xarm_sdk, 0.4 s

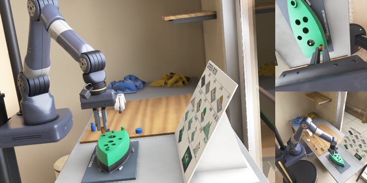R 388 -349 901, 0 0 -100, -100 0 0, 10. Base. Camera 591 -1496 1269, -6 97 -22, 99 3 -12
arm.set_servo_cartesian([388.4, -349.1, 901.3, 180.0, 0.2, -89.8])
arm.set_gripper_position(80)
base.move(0.0, 0.0, 0.0)

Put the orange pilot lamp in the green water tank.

arm.set_servo_cartesian([388.8, -348.6, 898.3, 179.5, 0.4, -89.8])
arm.set_gripper_position(0)
